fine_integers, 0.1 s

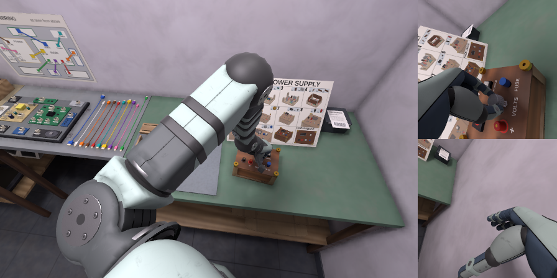R 332 -454 549, 0 0 -100, 100 0 0, 81, tips 13 -10 103, 18 89 104, 3 90 105, -11 90 102. L 547 188 110, 2 1 -100, -98 22 -1, 8, tips 13 -23 105, 14 -51 105, 5 -38 53, -9 -36 47. Base. Head 43 52. Camera 109 51 763, 45 42 -79, 69 -73 0
33171,-45393,54924,-22202,-22196,-8,8060,1253,-1035,10329,1775,8898,10427,330,8962,10528,-1055,8989,10218,54663,18757,10957,-19518,24413,-90,825,1295,-2345,10466,1399,-5085,10550,536,-3775,5289,-875,-3625,4657,0,0,0,7566,9063

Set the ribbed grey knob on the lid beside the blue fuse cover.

33187,-45384,54922,-22198,-22194,-6,8060,1251,-1032,10330,1776,8896,10428,329,8961,10529,-1056,8988,10219,54635,18709,10782,-19358,24433,-62,0,1495,-3861,10057,1500,-3586,10052,535,-3776,5279,-873,-3628,4650,1,-5,-2,7560,9063
